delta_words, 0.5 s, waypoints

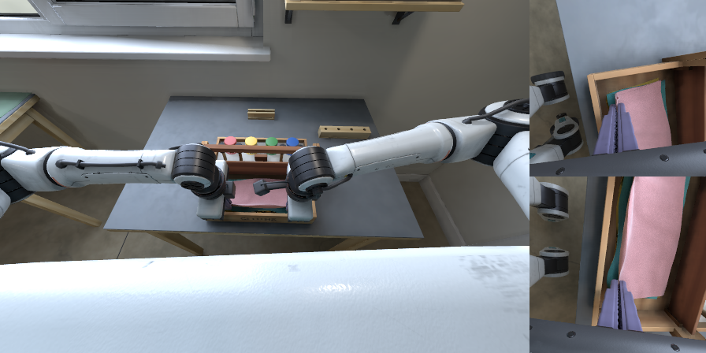R 77 495 204, 1 99 16, 3 -16 99, 2. L -113 495 209, 1 99 16, 3 -16 99, 2. Base. Head -2 58. Camera 541, 0 85 53, 100 0 0

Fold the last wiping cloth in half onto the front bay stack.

R right 0 tipnear 2 open 15 L down 2 near 1 tipnear 2 open 14 B500500500
